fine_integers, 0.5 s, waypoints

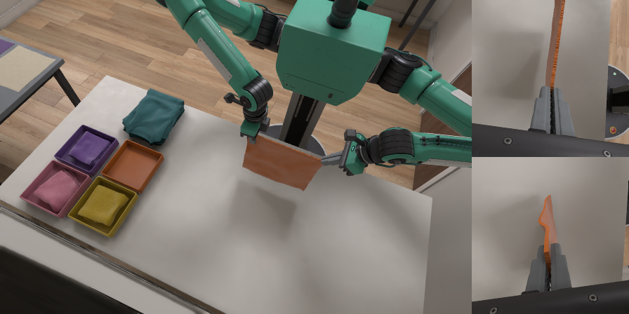R 464 -116 278, 0 7 -100, -100 1 0, 3. L 463 122 309, -1 -58 -81, -100 1 0, 2. Base. Camera 973 9 1049, -47 -17 -86, -40 92 4
46399,-11621,27754,-21800,21962,756,338,46339,12195,30870,18583,-18724,5943,249,0,0,0

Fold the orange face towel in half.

46433,-11720,27787,-21791,21995,761,365,46439,12266,30699,18625,-18776,5975,352,-8,16,1
